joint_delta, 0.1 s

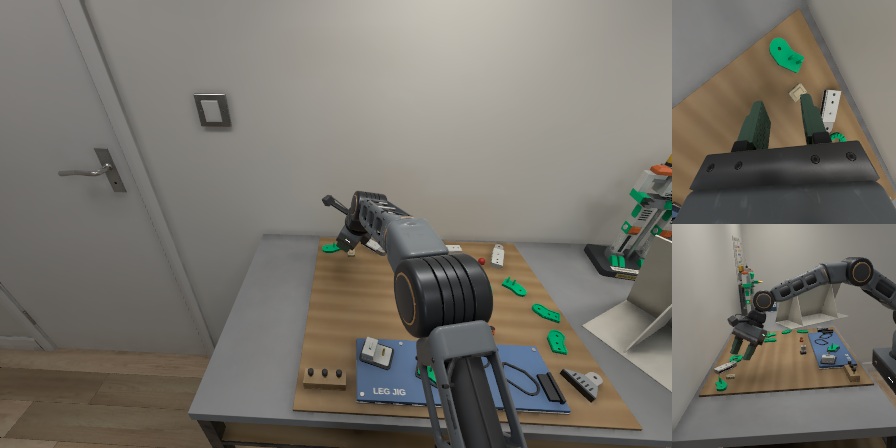R joints -14 46 61 12 43 119, 709 188 100, 44 26 -86, 85 -42 31, 40. Torso joints 356. Base. Camera 28 173 622, 82 6 -57, 7 -100 0

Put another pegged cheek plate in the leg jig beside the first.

R494571385505506692500
